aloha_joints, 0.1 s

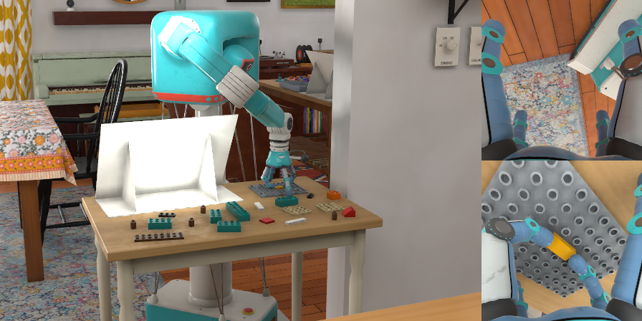R joints 58 38 -97 104 -123 63 45, 327 -155 753, 0 1 -100, -74 -67 0, 26, tips 0 -20 111, 86 0 117, 0 20 111, -86 0 117. L joints -39 6 3 48 62 -14 98, -131 349 477, 7 -3 -100, 97 -22 8, 126, tips 0 73 123, 73 0 123, 0 -73 123, -73 0 123. Torso joints 513. Base. Camera 1048 -2121 1339, -39 89 -23, 92 40 0
[-0.676, 0.108, 0.045, 0.836, 1.085, -0.248, 1.702, 1.00, 0.000, 0.073, 0.123, 0.073, 0.000, 0.123, 0.000, -0.073, 0.123, -0.073, 0.000, 0.123, 1.019, 0.662, -1.686, 1.815, -2.146, 1.107, 0.792, 0.21, 0.000, -0.020, 0.111, 0.086, 0.000, 0.117, 0.000, 0.020, 0.111, -0.086, 0.000, 0.117, 0.513, 0.000, 0.000, 0.000]

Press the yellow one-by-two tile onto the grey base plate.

[-0.676, 0.108, 0.046, 0.837, 1.084, -0.248, 1.703, 1.00, 0.000, 0.073, 0.123, 0.073, 0.000, 0.123, 0.000, -0.073, 0.123, -0.073, 0.000, 0.123, 1.018, 0.661, -1.685, 1.814, -2.146, 1.107, 0.791, 0.23, 0.000, -0.022, 0.111, 0.085, 0.000, 0.118, 0.000, 0.022, 0.111, -0.086, 0.000, 0.117, 0.513, 0.000, 0.000, 0.000]
